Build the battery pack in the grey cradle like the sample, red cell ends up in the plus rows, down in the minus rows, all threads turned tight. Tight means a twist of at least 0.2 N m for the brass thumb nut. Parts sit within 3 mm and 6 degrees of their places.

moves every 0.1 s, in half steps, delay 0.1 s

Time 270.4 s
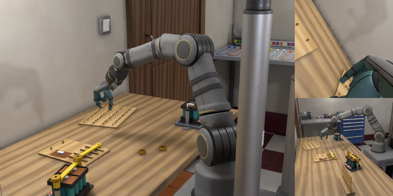C518 R455611573507598516411499545018t513518604i513560605m505536562e531547503

R391508397507498495500
R400518399505498497500
R409530404505498497500
R421544415504498498500
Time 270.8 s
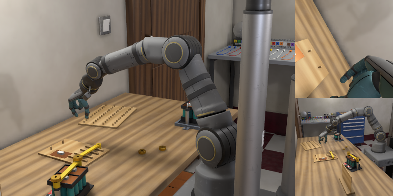C518 R436613555510597520410500544018t513518604i513560605m505536562e522547497

R431554424504498498500
R442564433
R449566440503498497500
R463562457
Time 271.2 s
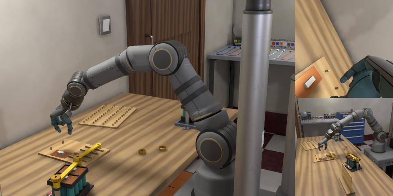C518 R424623542511597522410500543018t513518604i513560605m505536562e513550493

R477554475
R491534489
hold
hold
